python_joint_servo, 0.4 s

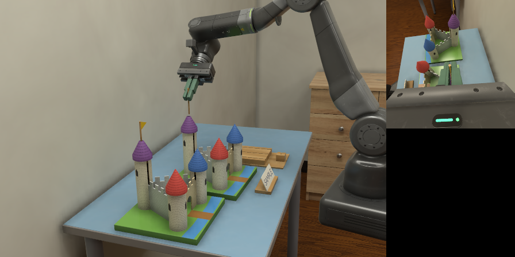R joints -4 35 63 49 89 80, 586 161 279, -13 75 -65, 99 16 0, 3. Torso joints 374. Base. Camera -134 1216 566, 53 -79 -30, -84 -55 -3
arm.servo_j([-0.065, 0.617, 1.094, 0.859, 1.555, 1.402])
arm.gripper.move(0.003)
torso.move(0.374)
base.move(0.000, 0.000, 0.000)

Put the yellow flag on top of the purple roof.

arm.servo_j([-0.064, 0.639, 1.122, 0.860, 1.522, 1.365])
arm.gripper.move(0.000)
